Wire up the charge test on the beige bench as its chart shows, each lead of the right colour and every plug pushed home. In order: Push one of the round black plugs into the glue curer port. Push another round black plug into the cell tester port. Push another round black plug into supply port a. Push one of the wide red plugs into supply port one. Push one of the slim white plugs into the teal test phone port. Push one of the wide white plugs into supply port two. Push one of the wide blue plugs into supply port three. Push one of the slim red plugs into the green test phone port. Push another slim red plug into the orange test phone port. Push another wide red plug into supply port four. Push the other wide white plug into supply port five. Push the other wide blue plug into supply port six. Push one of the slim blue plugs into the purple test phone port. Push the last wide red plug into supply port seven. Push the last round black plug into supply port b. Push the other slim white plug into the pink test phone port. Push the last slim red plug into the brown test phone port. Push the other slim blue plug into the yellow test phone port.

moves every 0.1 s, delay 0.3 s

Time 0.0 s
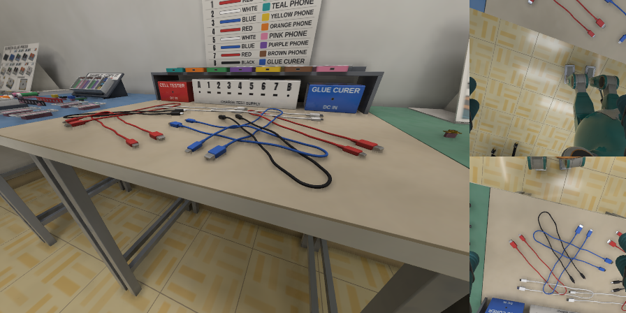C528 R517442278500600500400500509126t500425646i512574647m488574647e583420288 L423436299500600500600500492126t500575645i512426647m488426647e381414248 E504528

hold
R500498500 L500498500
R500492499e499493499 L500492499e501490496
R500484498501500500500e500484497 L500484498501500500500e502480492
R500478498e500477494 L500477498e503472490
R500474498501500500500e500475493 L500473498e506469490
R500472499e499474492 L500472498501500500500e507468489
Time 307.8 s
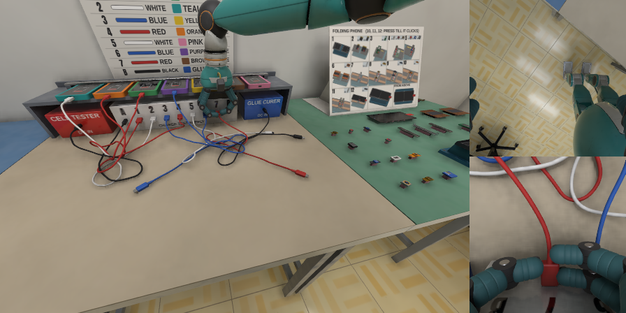C539 R488555371498600504403499474007t500488629i512510629m488515631e555486334 L399442213500600500570500571126t500575645i512426647m488426647e433402149 E454539

R499500504t500516489
R500500501t500511492i500494496m500488494
R500500500t500501498i500502500m500497498
R500499500t500494500i500507501m500503499
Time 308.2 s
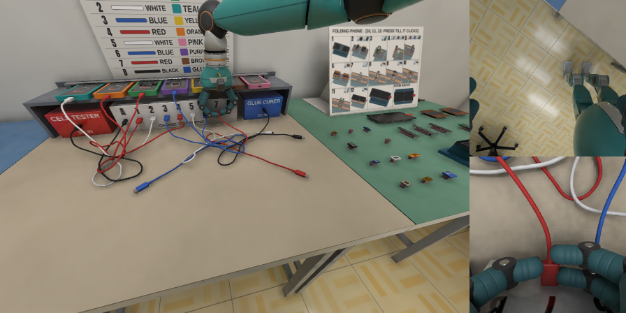C539 R488555371498600504403499474007t500488629i512510629m488515631e554486334 L399442213500600500570500571126t500575645i512426647m488426647e433402149 E454539

R500492499t500493501i500508502m500504500e500493502
R500483497t500493501i500507502e503488503
R502471491t500497500m500502500
R504462485i500501500
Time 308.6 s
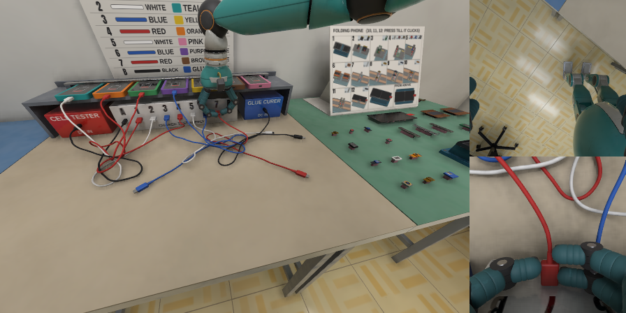C539 R488555370498600504403499474013t500485629i512513629m488516631e555486334 L399442213500600500570500571126t500575645i512426647m488426647e433402149 E454539

R505459483500501500500t500501500m500499500
R508462482500504500500m500499500
R511472485499509499500
R515483489499514499500
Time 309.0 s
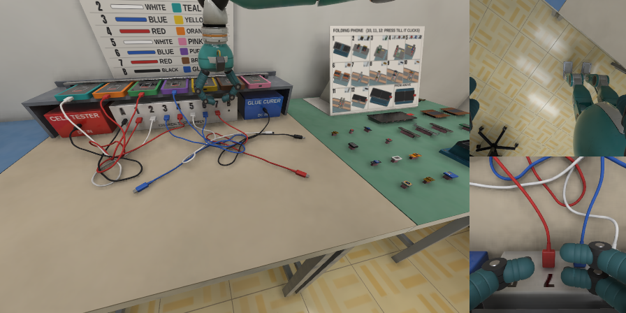C539 R489541366498600505403499475021t500480629i512518631m488519631e559480335 L399441213500600500570500571126t500575645i512426647m488426647e433402149 E454539

R520495492499520500500
R526503494499526500500
R532509494499533500500
R536512494499538500500
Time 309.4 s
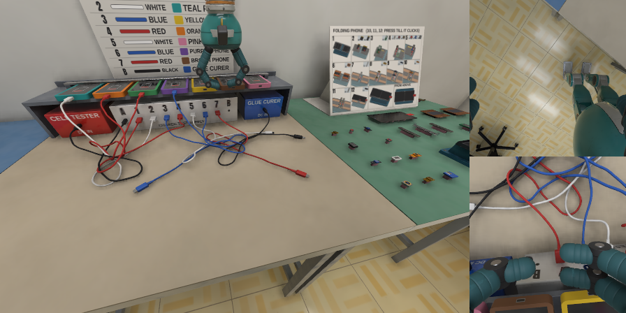C539 R494530360499600505400500491020t500481630i512518631m488518631e566474336 L399442213500600500570500571126t500575645i512426647m488426647e433402149 E454539

R539514493499541500500e535491492
R540515493499542500500
R540515493499543501500
R539514493500543501500
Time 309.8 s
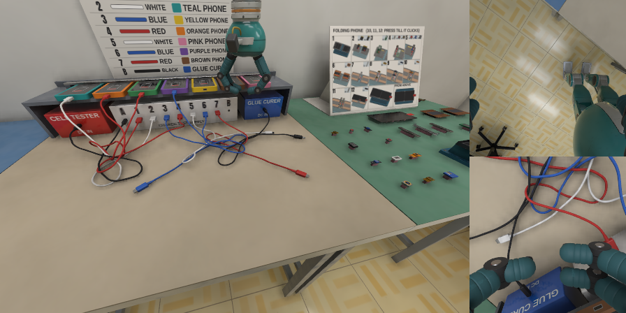C539 R509535357501600503409499541020t500481630i512518631m488518631e578473333 L399441213500600500570500571126t500575645i512426647m488426647e433402149 E454539

R540515492500542501500
R540515492499542501500
R538514493499541501500
R536514494499539501500
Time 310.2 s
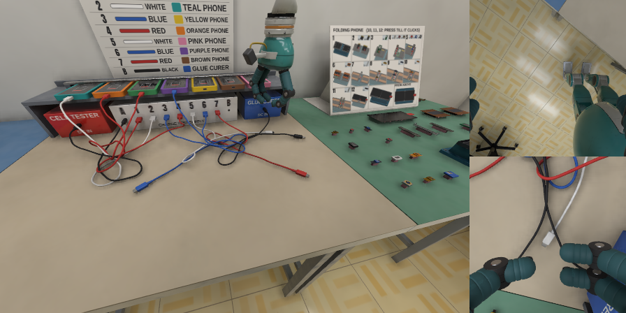C539 R526541354501600502452499588020t500481630i512518631m488518631e593467328 L399441213500600500570500571126t500575645i512426647m488426647e433402148 E454539

R532513494500534500500
R526510495500527500500
R518508497500519501500
R511507498500512500500
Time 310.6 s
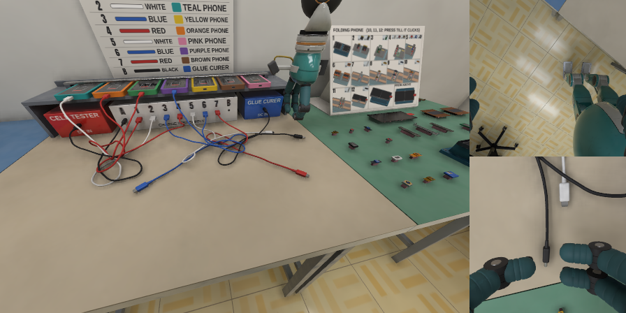C539 R543547350501600501510499599020t500481630i512518631m488518631e604459322 L399441213500600500570500571126t500575645i512426647m488426647e433402148 E454539

R505505499500506500500
hold
hold
hold
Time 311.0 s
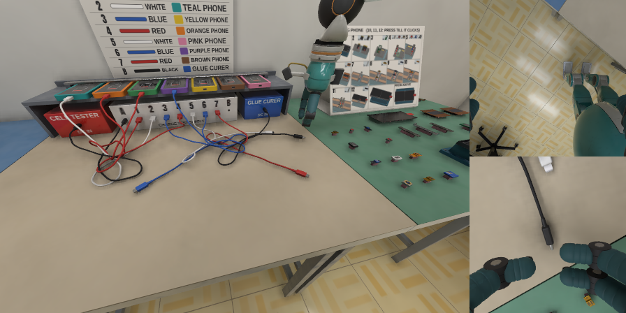C539 R550550349500600501535499594020t500481630i512518631m488518631e607454318 L399441213500600500570500571126t500575645i512426647m488426647e433402149 E454539

hold
hold
R500499500
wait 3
R497508501500494500500
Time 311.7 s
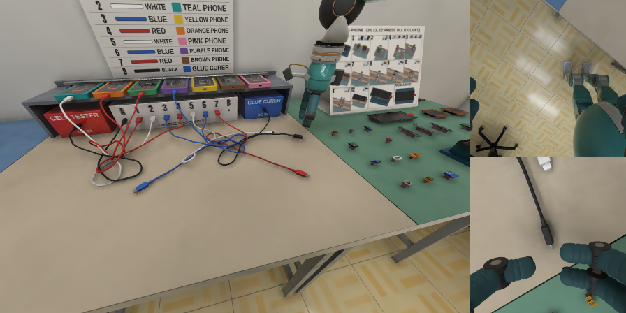C539 R550551349500600501536499593020t500481630i512518631m488518631e607454318 L399441213500600500570500571126t500575645i512426647m488426647e433402149 E454539

R493516503500487500500
R491524504499482500500
R490529504499480500500
R494526502500487500500
R498518501501495500500
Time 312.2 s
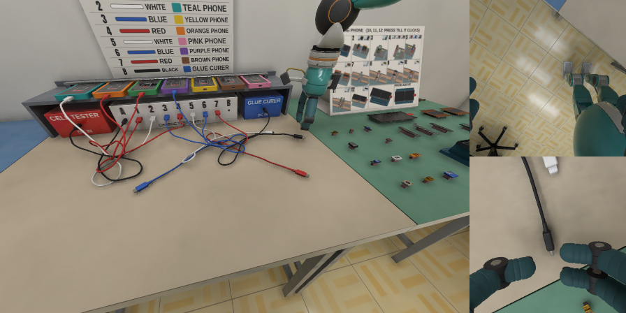C539 R549554349500600500527500596020t500481630i512518631m488518631e606457320 L399441213500600500570500571126t500575645i512426647m488426647e433402149 E454539

R500509500
R500503500
Rm500501500
hold
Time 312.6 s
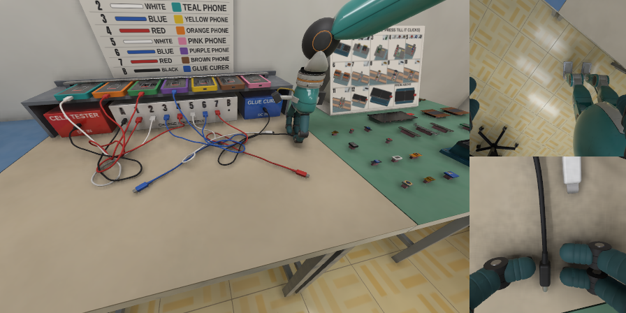C540 R546564350500600500508500600020t500481630i512518631m488518631e604467322 L399441213500600500570500571126t500575645i512426647m488426647e433402148 E454539

Rt500503501i500496501m500496501
Rt500504501
Ri500495500
Rt500502499i500498499m500498499
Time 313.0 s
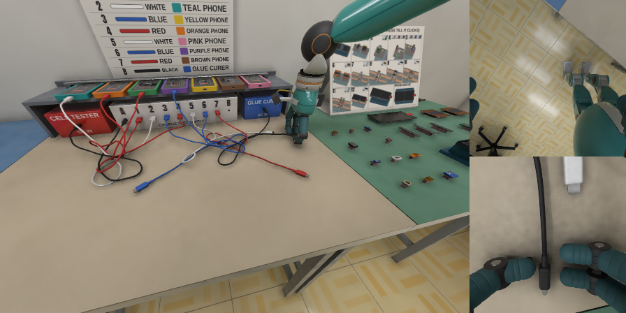C539 R546565351500600500507500600019t500481629i512518630m488517630e604468322 L399441213500600500570500571126t500575645i512426647m488426647e433402149 E454539

Rt500508495i500493496m500493496
Rt500512492i500490494m500489494
Rt500510494i500492496m500491496
Rt500504498i500496499m500495499
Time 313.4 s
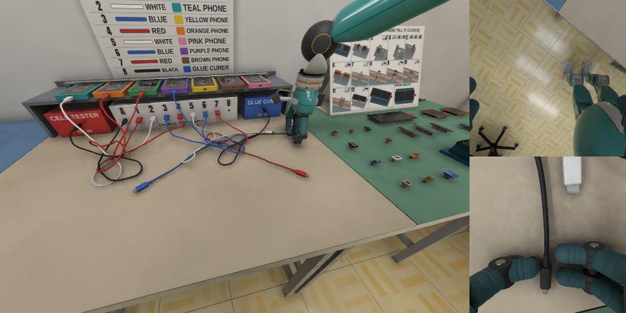C539 R546565351500600501507499600012t500485629i512514630m488514630e604468322 L399441213500600500570500571126t500575645i512426647m488426647e433402149 E454539

Rt500508497i500494498m500493498
Rt500512494i500490496m500489495
R500500500t500513493i500489495m500488495
Rm500488494
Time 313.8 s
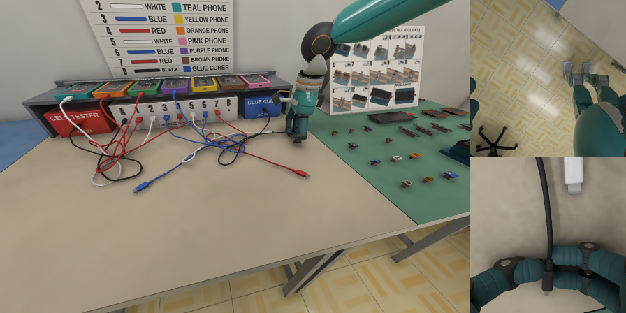C539 R546565351500600500507500600004t500489626i512510628m488510628e604468322 L399441213500600500570500571126t500575645i512426647m488426647e433402149 E454539

R500498500t500513492i500489494m500487494
R500494500
R500488500i500489494
R500483500
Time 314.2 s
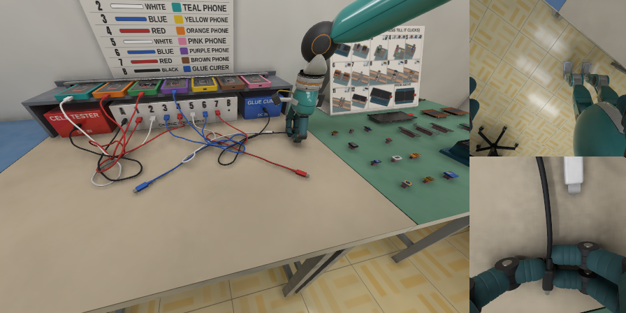C539 R546565351500600500508500600002t500490627i512509629m488510629e604468322 L399441213500600500570500571126t500575645i512426647m488426647e433402149 E454539

R500480500
R500480500
R500483500
R500487500
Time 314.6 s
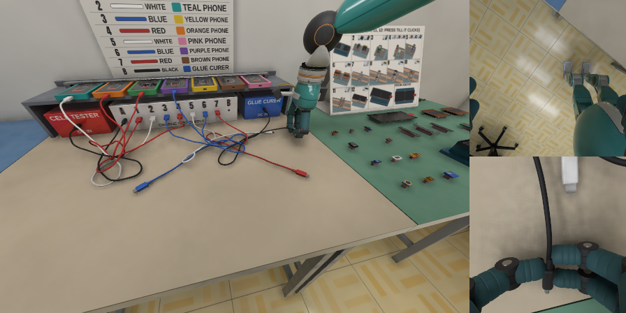C539 R546560350500600500508500600002t500490627i512509629m488510629e604464322 L399441213500600500570500571126t500575645i512426647m488426647e433402148 E454539

R500492500
hold
hold
hold
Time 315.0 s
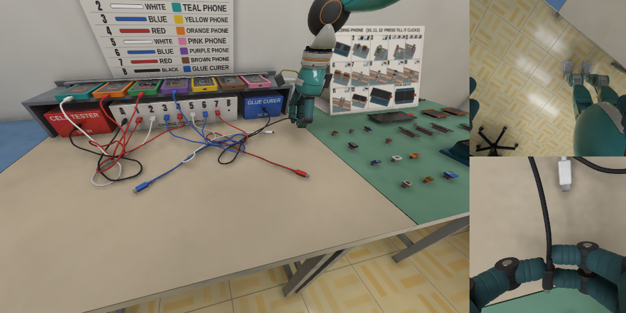C539 R546553350500600500508500600002t500490627i512509629m488510629e605459321 L399441213500600500570500571126t500575645i512426647m488426647e433402149 E454539

R500501500499500497500
R500503500499500494500
R500506501499500491500
R500507500499500488500
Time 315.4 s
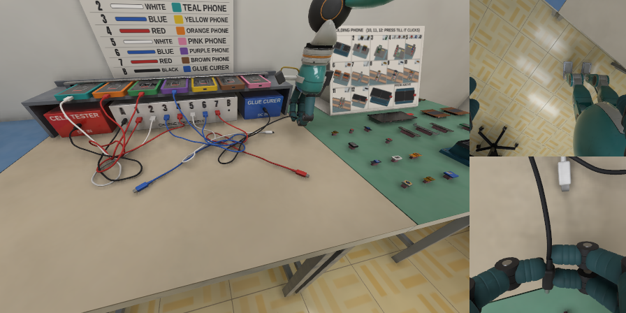C539 R546552350501600500508500600002t500490627i512509629m488510629e605459320 L399441213500600500570500571126t500575645i512426647m488426647e433402149 E454539

R500509500499500485500
R499510500500500484500e476523513
R499510500499500484500
R499509500499500484500
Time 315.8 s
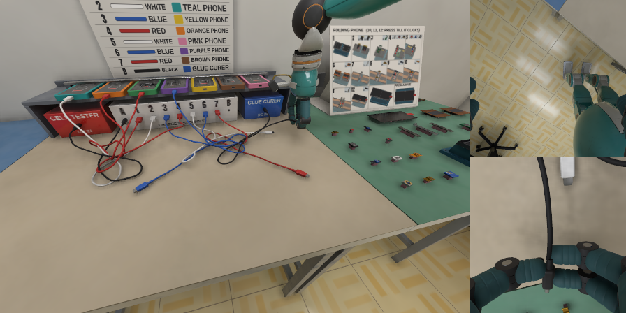C539 R546554350516599498508501600002t500490627i512509629m488510630e601465324 L399441213500600500570500571126t500575645i512426647m488426647e433402149 E454539

R500508500499500486500
R500508500500500489500
R500509500500500493500
R499509500500500496500
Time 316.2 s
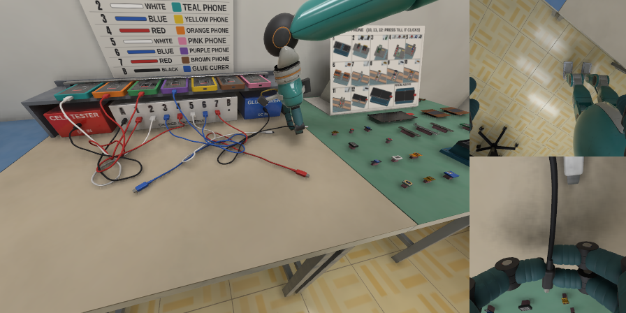C539 R546558350538592496508501600002t500490627i512508629m488510630e591475329 L399441213500600500570500571126t500575645i512426647m488426647e433402149 E454539

R500505500
hold
R501501500500500507500
R501501500501500513500
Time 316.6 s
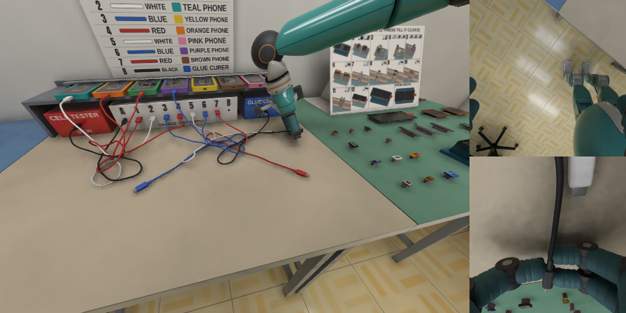C539 R546562350547588496508500600002t500491627i512508629m488510630e585481330 L399441213500600500570500571126t500575645i512426647m488426647e433402148 E454539

R502501500501500516500
R502501499501500517500
R502501499501500516500
R501502499501500516500t500511494i500493496m500485492
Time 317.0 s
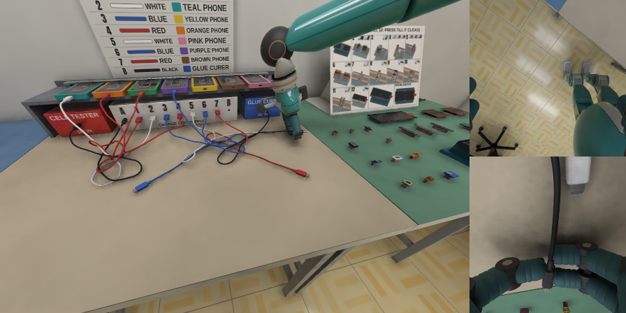C539 R547562351536593497508500600000t500492626i512507628m488510630e589479329 L399441213500600500570500571126t500575645i512426647m488426647e433402148 E454539

R501502500501500517500t500510496i500494497m500486493
R501501501501500516500t500508497i500496498m500488494
R501500500500500509500t500503499i500501500m500492496
R500500500500500503500t500494502i500508502m500500498
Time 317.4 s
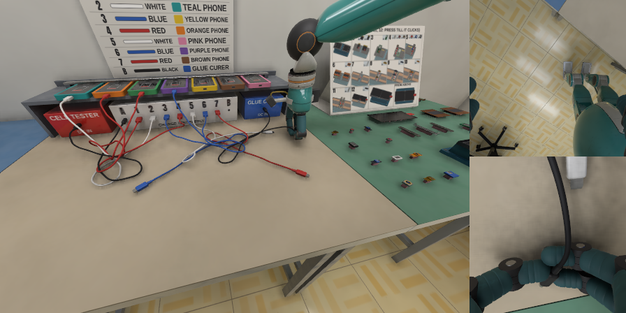C539 R547563350512599499508500600000t500494625i512503627m488511630e600471325 L399441213500600500570500571126t500575645i512426647m488426647e433402148 E454539

Rt500488504i500513503m500506500
Rt500487504i500514502m500507500
Rt500490502m500507500
Rt500496501i500504500m500503500
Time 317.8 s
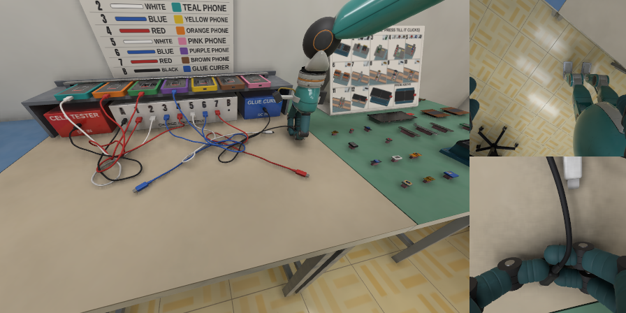C539 R547563350500600500508500600002t500491626i512507629m488512631e604466322 L399441213500600500570500571126t500575645i512426647m488426647e433402149 E454539

hold
Rt500501500
hold
R500499500
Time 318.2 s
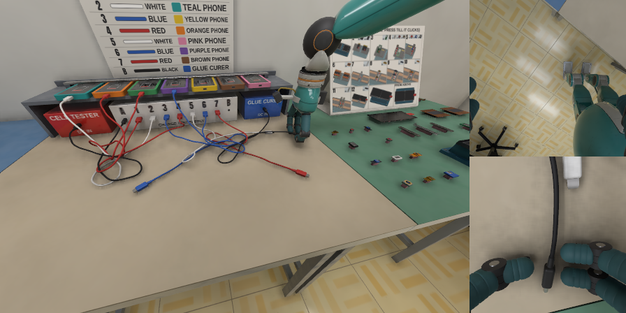C539 R547563350500600500508500600022t500480630i512518631m488518631e604466322 L399441213500600500570500571126t500575645i512426647m488426647e433402149 E454539

R501493500
R501485500
R503478499
R506475499
R507479499
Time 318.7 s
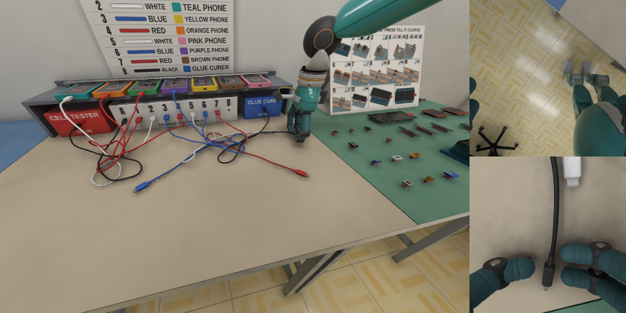C539 R547562350501600500508500600021t500481629i512518631m488518631e604465322 L399441213500600500570500571126t500575645i512426647m488426647e433402149 E454539

R505485500
R502493500
R500498500
hold
